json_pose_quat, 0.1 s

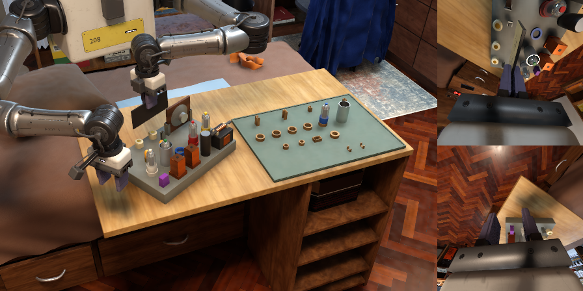R 579 -234 979, 0 0 -100, -87 -49 0, 42. L 348 -12 1007, 0 0 -100, 95 32 0, 3. Base. Camera 1488 -525 1829, -65 43 -62, 55 84 1
{"right": {"position": [0.579, -0.234, 0.979], "rotation": [0.000, 0.864, -0.503, 0.000], "gripper": 0.042}, "left": {"position": [0.348, -0.012, 1.007], "rotation": [0.002, -0.585, -0.811, 0.001], "gripper": 0.003}, "base": [0.000, 0.000, 0.000]}

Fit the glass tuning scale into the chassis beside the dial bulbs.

{"right": {"position": [0.579, -0.236, 0.979]}, "left": {"position": [0.345, -0.033, 0.963], "rotation": [-0.001, -0.591, -0.807, 0.002], "gripper": 0.000}}
